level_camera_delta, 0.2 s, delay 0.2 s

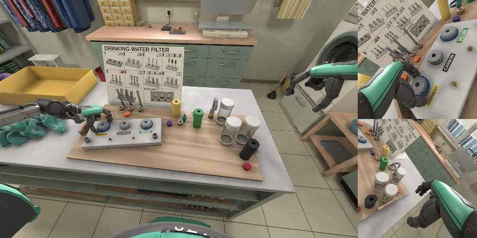R 380 270 328, -1 100 2, -39 -2 92, 68, tips 15 5 124, 24 89 125, 6 89 125, -10 40 66, -22 39 60. L -354 484 408, 0 100 0, -45 0 -89, 60, tips 15 -8 124, 24 -83 126, 7 -83 126, -10 -42 56, -22 -42 51. Base. Head 7 45. Camera 1391, 0 74 68, 100 1 0

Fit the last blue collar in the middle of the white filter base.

R500500500t500500500i500501500m500500500r500500499l500500500 L500497500500500500509t500503500i499495500m500494500r500501506l501503506 B500500500
